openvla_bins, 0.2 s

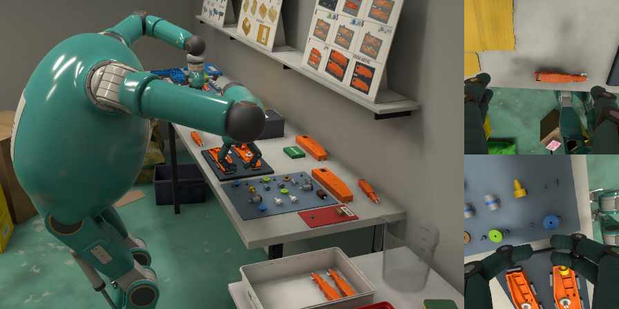R 24 45 1457, 8 91 41, -99 10 -4, 19, tips 0 -19 130, 12 18 131, -12 17 130. L -127 -168 1806, 1 92 39, 30 37 -88, 126, tips 0 75 145, 12 -74 147, -12 -74 147. Base. Camera 661, -2 -92 -39

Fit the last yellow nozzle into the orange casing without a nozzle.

145 142 105 129 130 122 40 128 128 128 128 128 128 128 128 128 128 128 128 128 128 128 255 128 128 128 128 128 128 128 128 128 128 128 128
